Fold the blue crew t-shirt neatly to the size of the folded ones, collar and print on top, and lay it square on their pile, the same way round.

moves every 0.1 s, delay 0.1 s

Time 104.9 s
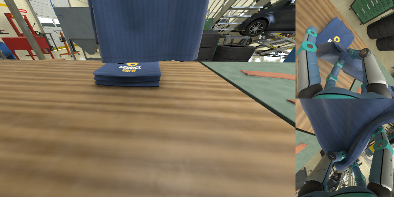C534 R526443333500571571500429571003t500499621i576500622m500515622r425500622e594423280 L473443334500571571500429571003t500514623i575500622m500497620r417500619e406409269 E500534

B531498515
B527499520
B515499520
hold
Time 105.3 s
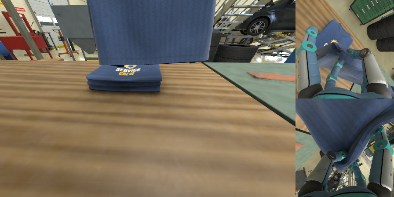C535 R526444334500572570500430572003t500499621i576500622m500515622r425500622e594422276 L473444334500571570500430571003t500514623i575500622m500497620r417500619e406409268 E500534

Rm500469477
hold
hold
hold
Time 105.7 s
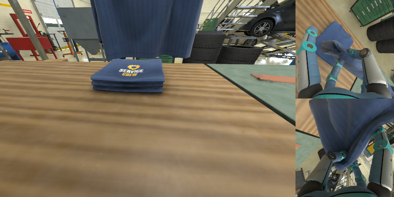C534 R526443333500571570500430571003t500499621i576500622m500515622r425500622e594422279 L473443334500571571500429571003t500514623i575500622m500497620r417500619e406409269 E500534

hold
hold
hold
hold
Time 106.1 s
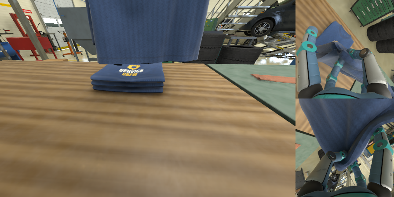C534 R526443333500571571500429571003t500499621i576500622m500515622r425500622e594422280 L473443334500571571500429571003t500514623i575500622m500497620r417500619e406409270 E500534

B500500500
hold
hold
hold
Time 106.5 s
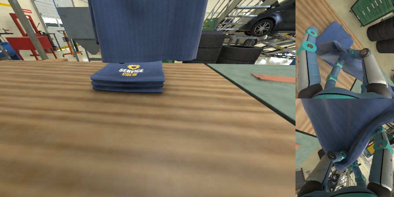C534 R526443333500571571500429571003t500499621i576500622m500515622r425500622e594422280 L473443334500571571500429571003t500514623i575500622m500497620r417500619e406409270 E500534

hold
hold
hold
hold
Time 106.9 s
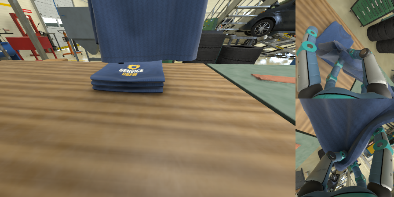C534 R526443333500571571500429571003t500499621i576500622m500515622r425500622e594423280 L473443334500571571500429571003t500514623i575500622m500497620r417500619e406409270 E500534

hold
hold
hold
hold
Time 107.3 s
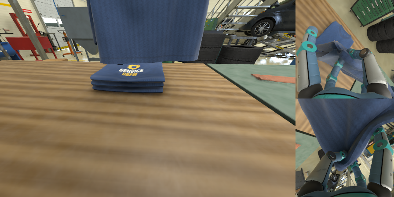C534 R526443333500571571500429571003t500499621i576500622m500515622r425500622e594423280 L473443334500571571500429571003t500514623i575500622m500497620r417500619e406409269 E500534

hold
hold
hold
hold
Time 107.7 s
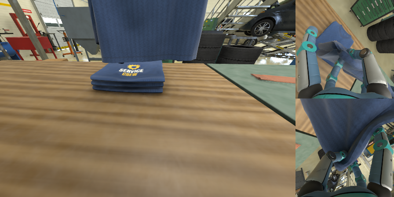C534 R526443333500571571500429571003t500499621i576500622m500515622r425500622e594423280 L473443334500571571500429571003t500514623i575500622m500497620r417500619e406409269 E500534

hold
hold
hold
hold
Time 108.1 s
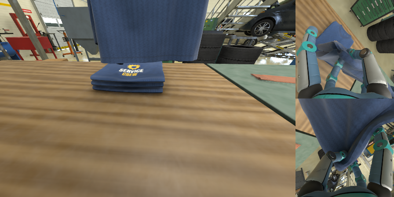C534 R526443333500571571500429571003t500499621i576500622m500515622r425500622e594422280 L473443334500571571500429571003t500514623i575500622m500497620r417500619e406409269 E500534

hold
hold
hold
hold
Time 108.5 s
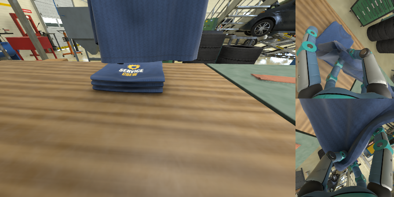C534 R526443333500571571500429571003t500499621i576500622m500515622r425500622e594422280 L473443334500571571500429571003t500514623i575500622m500497620r417500619e406409269 E500534

hold
hold
hold
hold
hold
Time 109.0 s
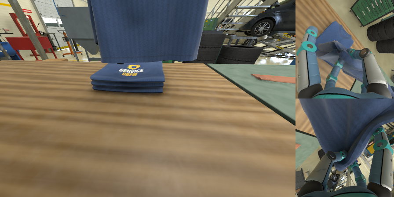C534 R526443333500571571500429571003t500499621i576500622m500515622r425500622e594422280 L473443334500571571500429571003t500514623i575500622m500497620r417500619e406409269 E500534

hold
R498498503502500500500 L498498505502500500500
R496499509504500500500 L496499511503501500500
R494500513504501500500 L494499515504502500500
R494499514505501500500 L494499517505502500500
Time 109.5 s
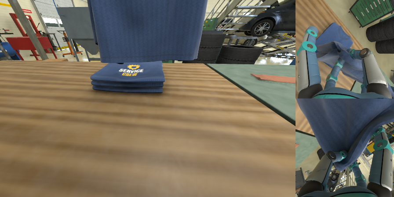C534 R525443335500569572500428569003t500499621i576500622m500515622r425500622e593423280 L472443336501569572501428569003t500514623i575500622m500497620r417500619e405410270 E500534

R493499515506500500500 L493499519506501499500
R494499517506500500500 L493499521507501499500
R493500519507500500500 L493499523507502500500
R492500520507500500500 L493500524507502500500
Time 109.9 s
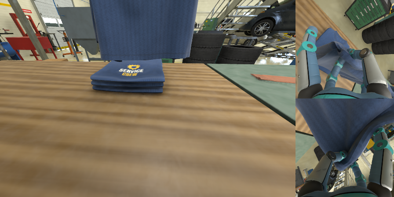C534 R522443342501563577501423563003t500499621i576500622m500515622r425500622e590424282 L469443345503563578502422563003t500514623i575500622m500497620r417500619e403413272 E500534

R492500521507499500500 L493499524508502499500
R493499522508499500500 L493499525508501499500
R493500523508499500500 L493500525508501500500e499506505
R493500524508498500500 L493500526508501500500
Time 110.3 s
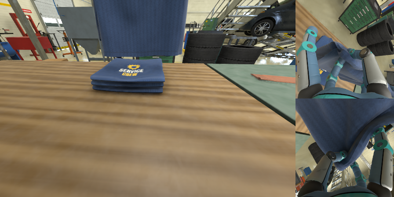C534 R519444352500555584500416555003t500499621i576500622m500515622r425500622e586427285 L466444356505554584503416554003t500514623i575500622m500497620r417500619e401417275 E500534

R493500524508497500500e494506505 L493500525507500499500
R493500524508497500500e494507505 L493500525507500499500
R494500524507497500500e494508505 L494500525508500499500
R495501524507497500500 L494500525508500499500
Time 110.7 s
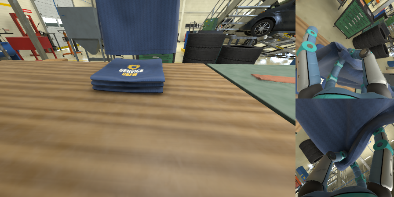C534 R516444363498545589499411545003t500499621i576500622m500515622r425500622e583430288 L464444367506545589503411545003t500514623i575500622m500498620r417500619e402420278 E500534

R495500523507496501500 L494500524507500499500
R495500523507496501500 L495500522507500500500
R496500521507497500500 L496500521506499500500
R496501520506497500500 L496500521506499499500
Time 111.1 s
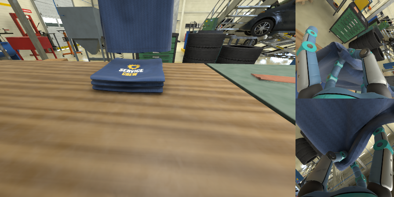C534 R514445374493537593498407537003t500499621i576500622m500515622r425500622e580434290 L461445378507536593503407536003t500514623i575500622m500498620r417500619e403425281 E500534

R496500519505496501500 L496500519506500499500
R497500517505497501500 L496500517505500499500
R498500514505497500500 L497500514504500500500e506505506
R498500511504498500500 L498500512504500500500
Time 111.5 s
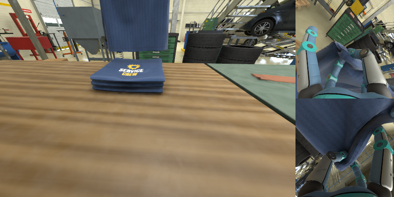C534 R512446383488529595497404529003t500499621i576500622m500515623r425500622e578439292 L460445387507529596502404529003t500514623i575500622m500498619r417500619e405429285 E500534

R499498506
R500498501501499500500 L499499501
R500498498
hold
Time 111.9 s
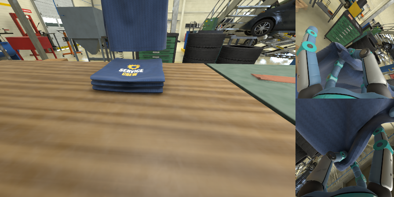C534 R511446387486526596496403526003t500499621i576500622m500515623r425500622e577440293 L459446391507526596502403525003t500514623i575500622m500498619r417500619e406430286 E500534

hold
hold
hold
L500497499
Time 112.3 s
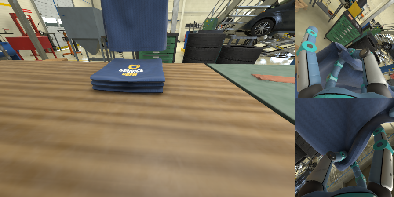C534 R512446387486526596496403526003t500499621i576500622m500515623r425500622e577440293 L459446391507526596502403526003t500514623i575500622m500498619r417500619e406430286 E500534

hold
hold
hold
hold
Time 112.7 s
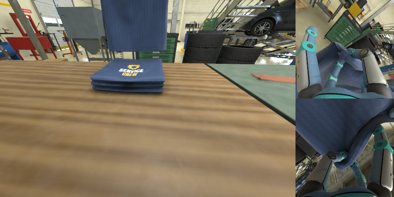C534 R512446387486526596496403526003t500499621i576500622m500515623r425500622e577440293 L459446391507526596502403526003t500514623i575500622m500498619r417500619e406430286 E500534

hold
hold
hold
hold
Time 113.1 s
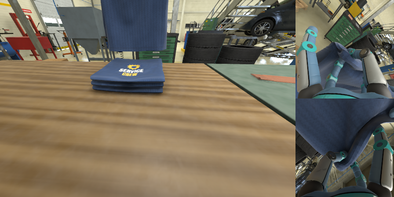C534 R512446387486526596496403526003t500499621i576500622m500515623r425500622e577440293 L459446391507526596502403526003t500514623i575500622m500498619r417500619e406430286 E500534

hold
hold
hold
hold
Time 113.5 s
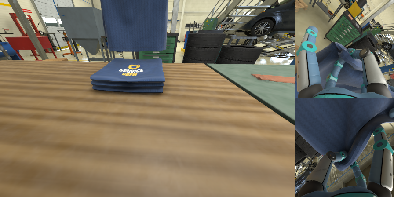C534 R512446387486526596496403526003t500499621i576500622m500515623r425500622e577440293 L459446391507526596502403526003t500514623i575500622m500498619r417500619e406430286 E500534

hold
hold
hold
hold
R501501509503498501500 L500500509503500499500
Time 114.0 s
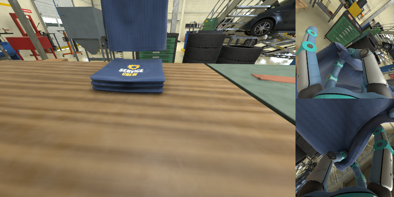C534 R512446387486526596496403526003t500499621i576500622m500515623r425500622e577440293 L459446391507526596502403526003t500514623i575500622m500498619r417500619e406430286 E500534

R501504521506496501500e496510504 L501503521506500499500
R502508533508495501500e491517506 L503508532508500499500
R502509537509495502500e485520507 L503509538509499499500
R503511538509495502500 L502510539509499499500
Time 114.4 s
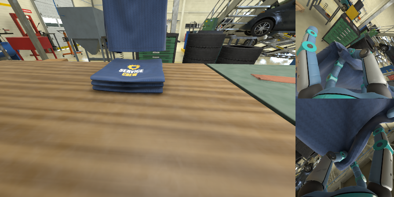C534 R512448395482519596496402519003t500499621i575500622m500515623r425500622e575445295 L460448399507519598501402519003t500514623i575500622m500498619r417500619e410436290 E500534

R503509537507495501500 L503509537508500500500
R502509531505496501500m500468476 L502509531506500500500
R502510525503496501500 L501508525
R502508510 L499506510
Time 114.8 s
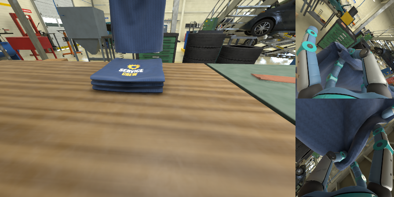C534 R513453411475509596498400509003t500499621i575500622m500515623r425500622e563454297 L461453415507509599501400509003t500514623i575500622m500498619r417500619e425448297 E500534

R500505492499501499500 L499507492499500500500
R500506480497503499500e530494502 L497508481497500500500e472488496
R499511474496504499500 L497512474495500500500
R499521466492505498500 L498520466492499500500
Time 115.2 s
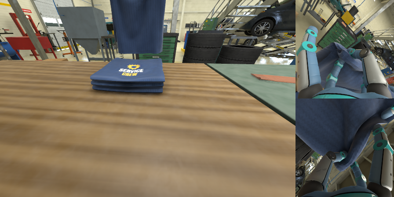C534 R513458411475511596497401511003t500499621i575500622m500515623r425500622e564455297 L461457415507510599501401510003t500514623i575500622m500498619r417500619e424449297 E500534

R498528459489506498500 L497528459489499501500
R497531455488507498500e521495498 L497532455487500501500e468488488
R496534454487507497500 L497533454486501501500
R496536455486507497500 L497535455486500501500
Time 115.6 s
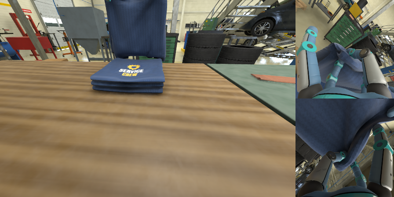C534 R512470395484525595496403525003t500499621i575500622m500515623r425500622e576454297 L460469399506525597502403525003t500514623i575500622m500498619r417500619e409444293 E500534

R497536457486506498500 L498536458486500501500
R497534460487506499500e503502500 L498535460487500501500e487496493
R498530464488505499500 L498531463488500501500
R498525468489505499500 L498525468489500500500
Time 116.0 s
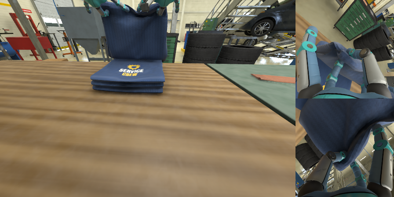C534 R511486376493544590497410544003t500499621i575500622m500515622r425500622e579454297 L458485381506543590503410543003t500514623i575500622m500498620r417500619e400442289 E500534

R498520475491504499500 L498520476490500500500
R498515482493503500500 L499515482492500501500
R499509488495502500500 L500509487495500501500
R500503493497502500500 L500503494498500500500
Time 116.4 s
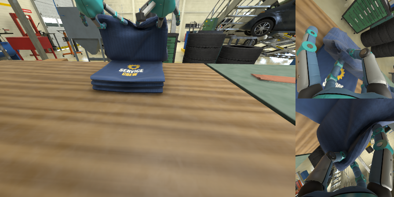C534 R510495366499555583499417555003t500499621i575500622m500515622r425500622e578456297 L458495370506555583504417555003t500514623i575500622m500497620r417500619e397442288 E500534

hold
hold
L500498499
hold
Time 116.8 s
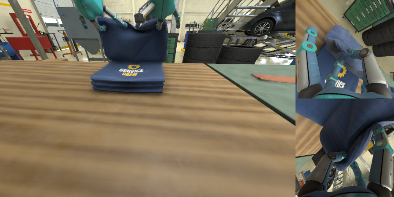C534 R510497364500558582500418558003t500499621i575500622m500515622r425500622e578456297 L457496369506557582504418557003t500514623i575500622m500497620r417500619e397442288 E500534

hold
hold
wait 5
R500502495499500500500 L500501495499500500500
R500505491498501500500 L500505491498500500500
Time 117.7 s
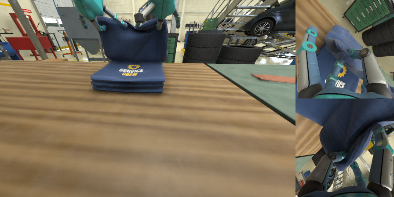C534 R510497364500558582500418558003t500499621i575500622m500515622r425500622e578456297 L457496368506557582504418557003t500514623i575500622m500497620r417500619e397442288 E500534

R500508488497501500500 L499508488497500500500
R499509487497501500500 L499509487496500500500
R499511486497501500500e499501500 L500511486496500500500e499499499
R499512485496501500500 L500512485496500500500
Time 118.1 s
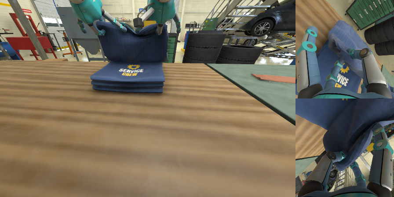C534 R510501359501561579501421561003t500499621i575500622m500515622r425500622e578458297 L457501364506561579504421561003t500514623i575500622m500497620r417500619e396443287 E500534

R499512484496502500500 L499513484496500501500
R499514484496502500500 L499514484496500501500
R499515484496502500500 L499515484496500500500
R500516484496502500500m500469477 L499515483496500500500
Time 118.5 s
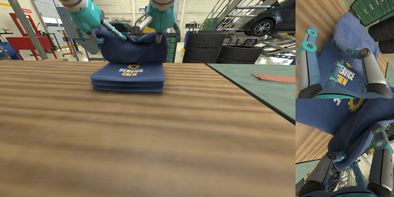C534 R509507353503566575503425566003t500499621i575500622m500515622r425500622e577459298 L457507357505565575505424565003t500514623i575500622m500497620r417500619e395443287 E500534

R500516483496501500500 L499516483496500500500
R499516483496501500500 L499517484496500500500
R499516484496501500500 L499516485496500500500e499504501
R499516486496501500500 L499516486496500500500
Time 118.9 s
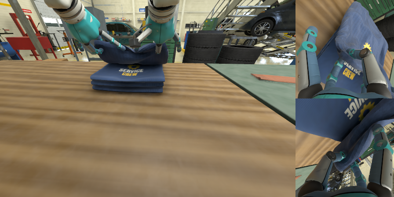C534 R509515346504570571504429570003t500499622i575500622m500515622r425500622e577463298 L456515351505570572505428570003t500514623i575500622m500497620r417500619e393446287 E500534

R499515487496501500500 L500515486496500501500
R499515487496500500500 L499515487496500501500
R499514488496500500500 L499514489496500500500
R500513490497500500500e500505500 L499513490497500500500
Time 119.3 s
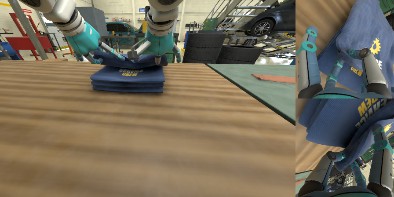C534 R509523341505574567505433574003t500499622i575500622m500515622r425500622e576467298 L456522345505574567505433574003t500514623i575500622m500497620r417500619e393449288 E500534

R500511491497500500500e500504500 L500510491497500500500
R500508492497500500500e499504500 L500508492
R499505495 L499505495498500500500
L499501497
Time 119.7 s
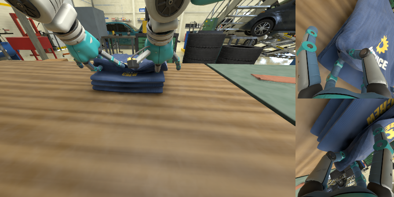C534 R508528337505577564505436577003t500499622i575500622m500515622r425500622e576470298 L456527342505576565505435576003t500514623i575500622m500497621r417500619e393452288 E500534

R500498499
hold
Lm500527476
hold
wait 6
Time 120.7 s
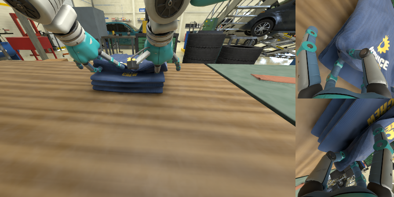C534 R508528337505577564505436577003t500499622i575500622m500515622r425500622e576470298 L456528342505577564505436576003t500514623i575500622m500497621r417500619e393452288 E500534

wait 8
R499500498502500500500 L500500498502500500500
R498501497504500500500 L500501497504500500500
R497501495505500500500 L499501496505500500500
R496501495505500500500 L499500496505500500500
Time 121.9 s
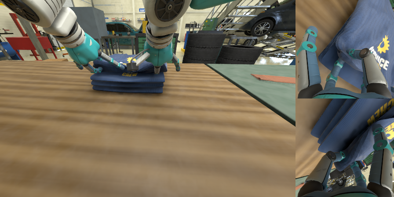C534 R508528337505575566505434575003t500499622i575500622m500515622r425500622e575470298 L456528341505575566505434575003t500514623i575500622m500497621r417500619e392453289 E500534

R497501496504500500500 L499500496504499500500
R498500497 L499500496503500499500
R499499498501500500500
R499499498 L499499498500500500500
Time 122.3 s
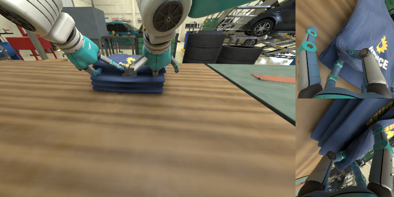C534 R507529336505571570505430571003t500499622i575500622m500515622r425500622e574472298 L455529340505571571505429570003t500514623i575500622m500497621r417500619e391455288 E500534

hold
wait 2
Rt500519485m500470479r499500500 Lt500478485i501500499m500525478r498500498
R501498498t500504494i507500496m500484489r493500497 L500498498t500490493i508500496m500510491r494500496
Rt500480501i512500494m500507499r488500494 L499498498t500511499i514500492m500483501r493500495
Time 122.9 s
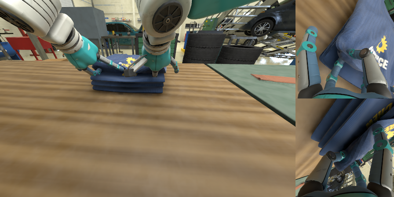C534 R507529336505571570505430571003t500499622i575500622m500515622r424500622e574472298 L455529340505571571505429570003t500514623i575500622m500497621r417500619e391455288 E500534

R501497498t500470502i515500491m500521501r483500489 L498497498t500521501i515500491m500468503r488500491
R501497498t500467501i513500491m500526502r486500490 L499497498t500524501i511500493m500465503r491500493
R501496498t500476500r490500492 L499497497i510500493m500471502
R502498497t500479500i506500495m500509501 L498499497t500506500i507500494m500475500e500496499
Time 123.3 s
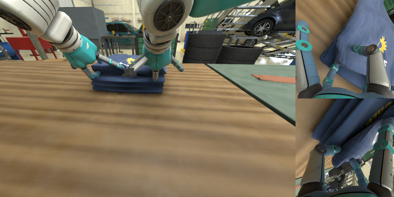C534 R507528335505571570505429571038t500477622i589500615m500528622r409500613e574471299 L455528340505570571505429570038t500531623i589500614m500479622r408500613e391455288 E500534

R502499497t500482501i505500496 L498499497m500478500r497500497
R501499496t500484501 L498499496m500480500r498500498
R501499495t500485502m500499500 L498499496m500481501
R501500495t500486502i503500497 L498499496m500482502r497500497
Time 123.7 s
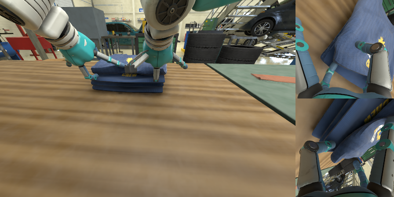C534 R507526335504571571505429571059t500465621i593500612m500538623r404500609e575470299 L454526339505570571505429570058t500537623i595500609m500466621r406500610e390452287 E500534

R501500495i503500497 L498499495r497500497
R501499494t500488503 L498499494
R501499493i502500498 L498499494m500486502r498500498
R501498493 L498498493
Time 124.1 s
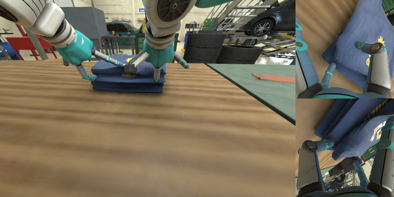C534 R508526333504571570505430571066t500458622i594500611m500537623r404500609e575470299 L454525338505571571505429570064t500537623i596500608m500460622r406500610e389452287 E500534

R501496492t500506500e499495500 L498497491m500493502
R501494488t500510499i502500498 L498495488m500506501
R501492484t500510499 L497493485m500513500
R502491481t500506500 L495491482m500513499
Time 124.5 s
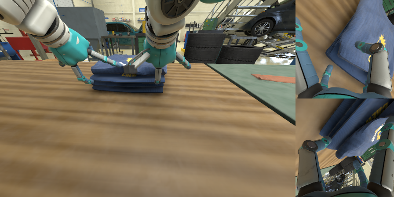C534 R508525329505571570505430571067t500457624i593500612m500537623r404500609e575469298 L453525334505571570505429571074t500537623i596500608m500450624r406500611e388451285 E500534

R502488479t500503500i502500498 L494488480
R503485477 L494484478e492488490
R504480477i504500496 L493480477
R505475478e499485499 L492475478m500501500
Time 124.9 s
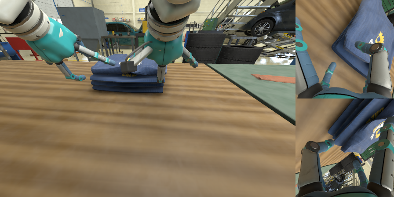C534 R509521321504571570505430571061t500463623i591500613m500537623r404500609e575467298 L450520326505571571505429570061t500537623i596500608m500462623r406500611e384448282 E500534

R505472481 L492472482
R504477487e499474498 L495477488e498474486
R503485493e499476498 L497485494e508469489
R502487497e500484498 L502489497500501500500e522456491
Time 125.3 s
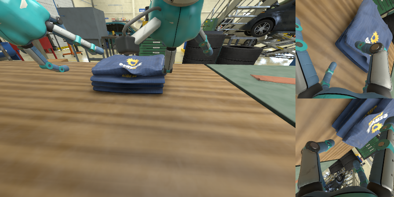C534 R511511313504571570505429571061t500463623i592500612m500537623r404500609e576460298 L447511319505571571505429570061t500537623i596500608m500463623r406500611e381440276 E500534

R502488497e501491498 L502489497e538441489
R502488497e501492498 L498487497e547435482
R502488497e501489498 L495486497e547444478
R502488496e501485497 L493486498500498501500e543456477
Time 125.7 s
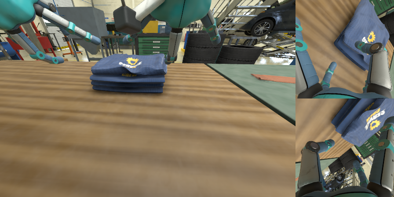C534 R511506312505571570505430571061t500463623i592500612m500537623r404500609e576454297 L448506317507571570506429570061t500537623i596500608m500463623r406500611e394417270 E500534

R503479496e503476494 L493478498e520469473
R505470496e506474492 L494469497e493482469
R504469497e508479493 L494469497e482490471
R503474498 L496474498e484495477
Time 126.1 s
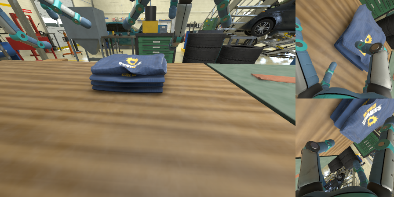C534 R513498311505571570505429571061t500463623i592500612m500537623r404500609e577444295 L445497316505571570505429571061t500537623i596500608m500463623r406500611e402403258 E500534

R503484500 L499484500e491498487
L500493500e496499495
Le499500500
hold
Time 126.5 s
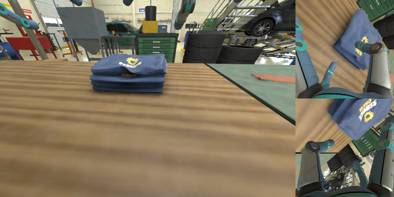C534 R514491311505571570505430571061t500463623i592500612m500537623r404500609e580440293 L444490316505571570505429571061t500537623i596500608m500463623r406500611e398401252 E500534

L500499499
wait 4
R500498499 L500498499
R500495499e500502502 L500494499e484507505
R500489499e500502503 L500489499e473512509
